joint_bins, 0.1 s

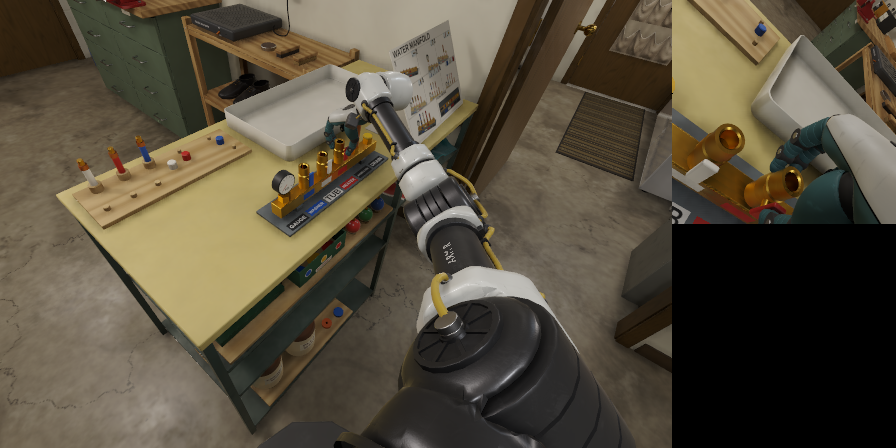R joints 40 55 61 57 -67 -28, 539 -658 113, 6 -10 -99, 100 2 6, 32, tips 16 22 124, 25 68 125, 6 70 125, -10 43 56, -22 41 51. Torso joints 305. Base. Head -50 44. Camera 101 -67 606, 40 -55 -73, -76 -64 6

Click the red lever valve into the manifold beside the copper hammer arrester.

128 127 125 128 130 126 45 128 128 128 128 128 128 128 128 128 128 128 128 128 128 128 128 128 128 128 128 128
